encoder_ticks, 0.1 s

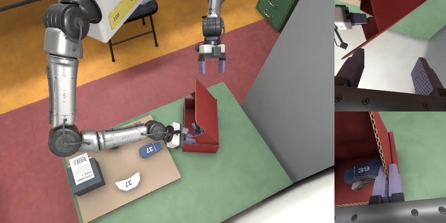R joints 20 51 -58 104 -7 -24 61, 505 -236 129, 79 37 -50, 42 -91 0, 2. L joints 46 39 -69 120 44 -49 32, 461 32 271, 39 -66 -64, 74 64 -21, 78. Torso joints 543. Base. Camera 591 -613 1108, -22 41 -89, 88 47 0
2277,2629,1391,3232,1971,1770,2739,2,2572,2493,1261,3414,2547,1490,2416,78,543,0,0,2048

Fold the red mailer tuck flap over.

2279,2629,1390,3232,1974,1768,2739,0,2653,2480,1220,3340,2741,1540,2259,78,543,0,0,2048
